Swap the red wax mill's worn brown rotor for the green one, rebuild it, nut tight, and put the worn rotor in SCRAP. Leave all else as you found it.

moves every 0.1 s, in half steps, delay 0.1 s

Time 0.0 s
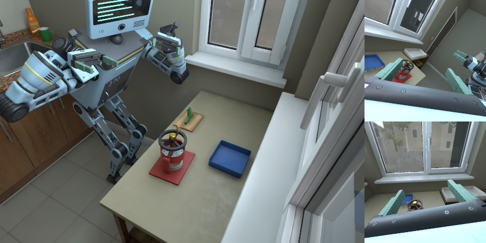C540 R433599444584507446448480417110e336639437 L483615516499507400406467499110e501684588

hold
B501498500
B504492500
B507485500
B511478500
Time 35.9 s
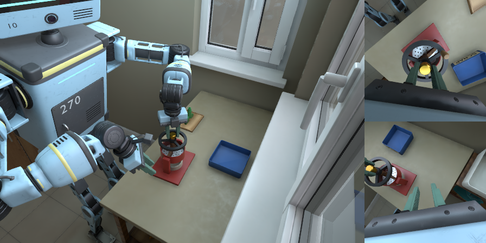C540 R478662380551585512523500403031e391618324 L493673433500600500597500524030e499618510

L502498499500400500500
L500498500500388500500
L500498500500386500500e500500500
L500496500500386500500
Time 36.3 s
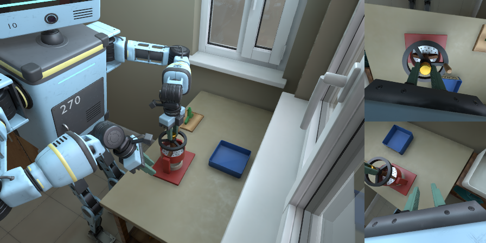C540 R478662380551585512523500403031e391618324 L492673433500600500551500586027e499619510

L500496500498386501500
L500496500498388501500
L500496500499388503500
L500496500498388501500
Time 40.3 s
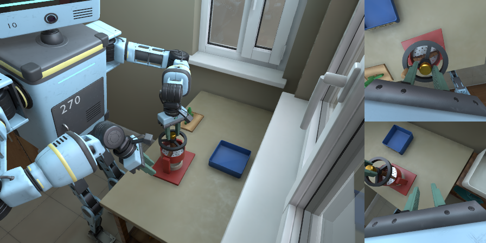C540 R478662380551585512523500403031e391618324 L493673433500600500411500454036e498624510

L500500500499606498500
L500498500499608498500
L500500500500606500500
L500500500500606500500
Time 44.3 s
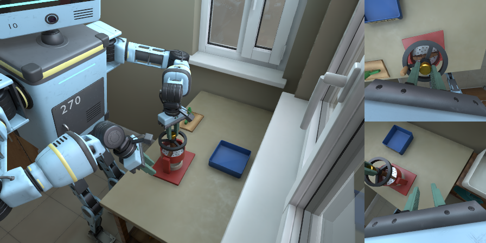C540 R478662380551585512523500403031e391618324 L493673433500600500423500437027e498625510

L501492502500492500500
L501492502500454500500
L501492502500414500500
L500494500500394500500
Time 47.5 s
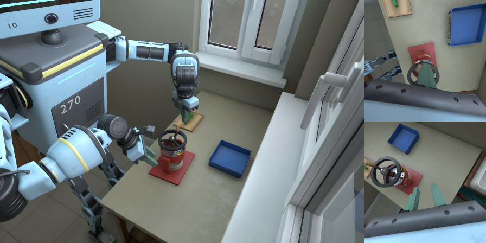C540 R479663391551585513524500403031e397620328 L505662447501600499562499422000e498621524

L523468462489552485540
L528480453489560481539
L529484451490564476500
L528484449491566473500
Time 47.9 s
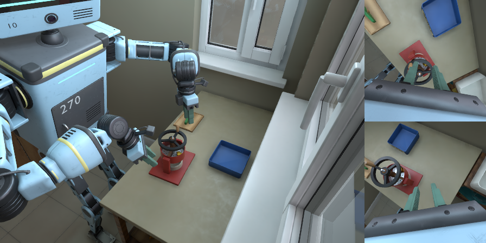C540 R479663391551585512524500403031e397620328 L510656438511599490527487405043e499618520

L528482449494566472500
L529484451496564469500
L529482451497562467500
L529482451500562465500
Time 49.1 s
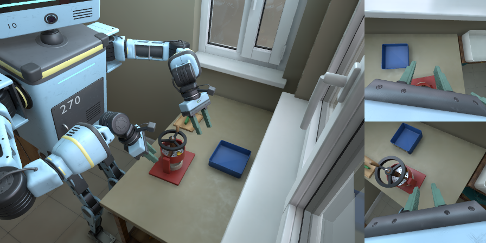C540 R479664398551585513525500403031e401620330 L523648415536586464429501430046e500613511

R508510599500496500500
R507510602e568506562
R507510603500496500500e566504567
R507510603500496500500
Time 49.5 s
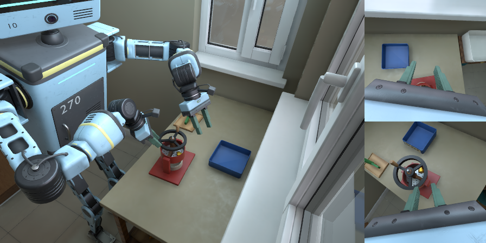C540 R481666419551585514527500404031e414623342 L523648415536586464429500429046e500613511

R508510599501496502500
R507510593500496500500
R505506572 L500500500
R502504551500498500500
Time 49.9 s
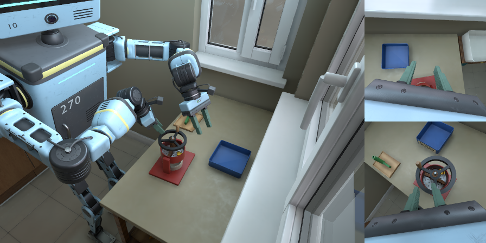C540 R482668438550585515530500405031e426625357 L523648415536586464429500429046e500613511

R502502525
hold
hold
hold
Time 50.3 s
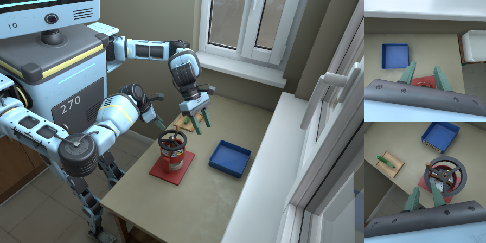C540 R483668445550585516531500405031e430626363 L523648415536586464429500429046e500613511

hold
R513516501
R527532502
R531542502
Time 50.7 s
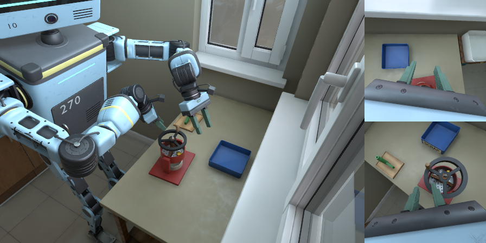C540 R485671445550585516531500405031e429626364 L523648415536586464429500429046e500613511

R530542504
R525538507
R516528506
R508514503
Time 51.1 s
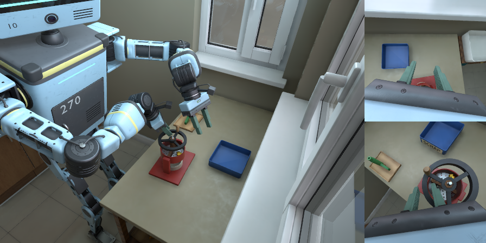C540 R490679446549585516531500405031e430631367 L523648415536586464429500429046e500613511

hold
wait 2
R500500500500500500470
hold
hold
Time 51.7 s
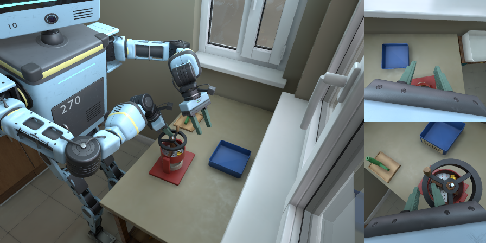C540 R491680446550585516531500405031e430632368 L523648415536586464429500429046e500613511

hold
hold
hold
R500492500
R500478500
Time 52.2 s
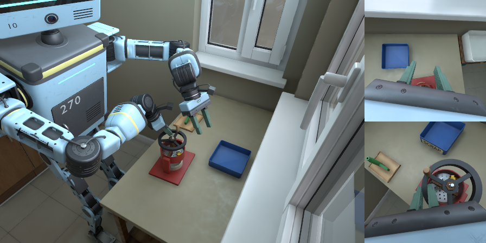C540 R491680446550585516531500405013e430632368 L523648415536586464429500429046e500613511

R499460498e505472496
R499448498e507464495
R501446491
R504452479
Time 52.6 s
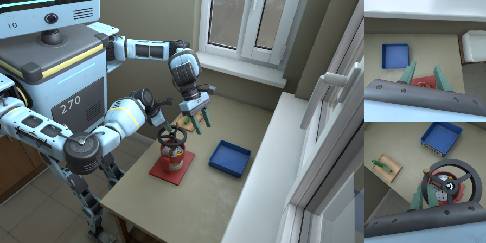C540 R491673446550585516531500405013e431627367 L523648415536586464429500429046e500613511

R509464455
R512480427
R516492410
R517494402
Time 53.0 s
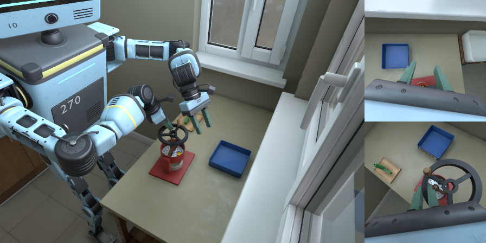C540 R493665437550585516531500405013e428623360 L523648415536586464429500429046e500613511

R517494402
R517494402
R517496402
R518496399
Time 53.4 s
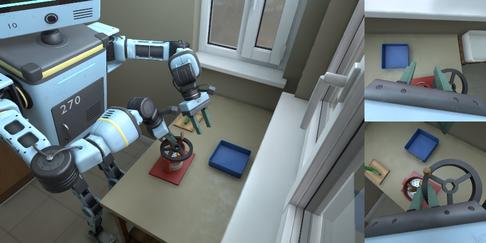C540 R496664418550585516531500405013e420622347 L523648415536586464429500429046e500613511

R518494399e460488458
R517494402
R517494403
R515496409
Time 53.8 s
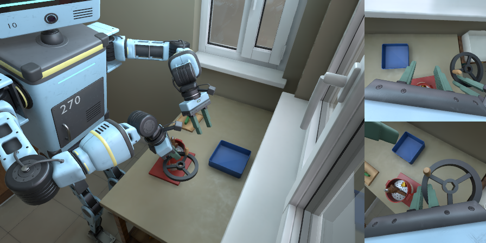C540 R500663394549585516531500405013e411620338 L523648415536586464429500429046e500613511

R514496420499500498500
R511496439
R506498463 L490506507
L471516519
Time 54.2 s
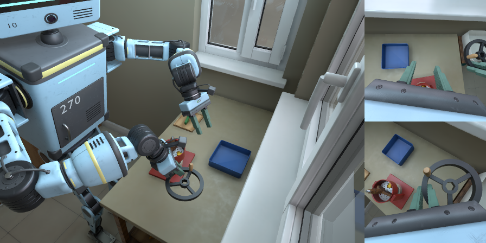C540 R503662376550585516531500405013e406620334 L523648415536586464429500429046e500613511

L450530535
L431542547
R500500500 L422548551
L418550553
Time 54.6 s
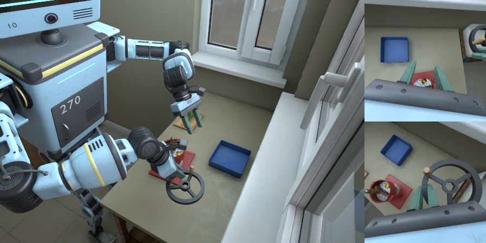C540 R503662375550585516531500405013e406620333 L516653420536586464429500429046e499616518

L417548551e491522541
L417548551e490520537
L430542545e491520530
L449532533
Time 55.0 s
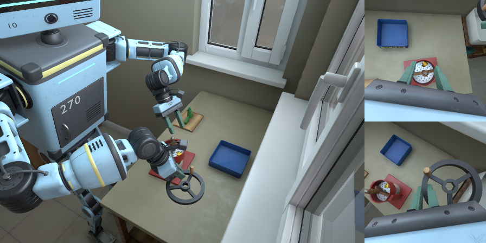C540 R503662375550585516531500405013e406620333 L496664433537586464429500429046e497622527

L469522520
L488506507
hold
L500500500
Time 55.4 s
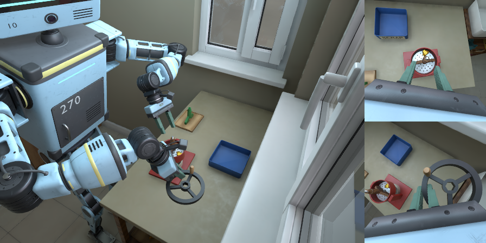C540 R503662375550585516531500405013e406620333 L488669438537586464429500429046e496624530

hold
L505514496
L513536484
L520556476
L525566472
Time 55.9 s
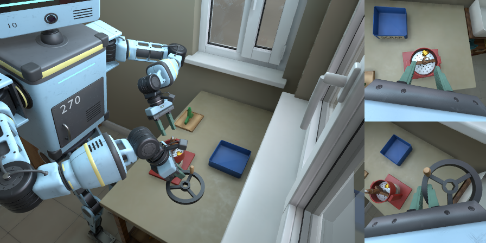C540 R503662375550585516531500405013e406620333 L489671437536586464429500429046e496626529

L523562477
L517548484
L511528489e501506491
Le502498495
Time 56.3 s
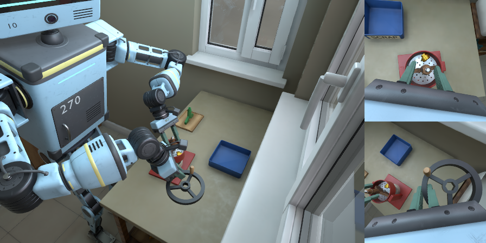C540 R503662375550585516531500405013e406620333 L494685432536586464429500429046e495633526

hold
hold
hold
L500500500500500500460
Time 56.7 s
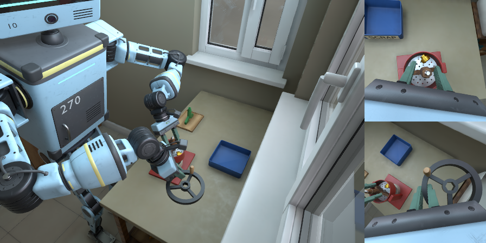C540 R503662375550585516531500405013e406620333 L494686431536586464429500429046e495633525

L500500500500500500460
L500500500500500500460
L500500500500500500472
hold
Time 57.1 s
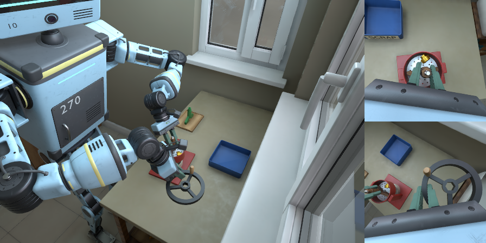C540 R503662375550585516531500405013e406620333 L494686431536586464429500429022e495633525

hold
L500498500
L500482500
L500464500
L500442500
L498426501
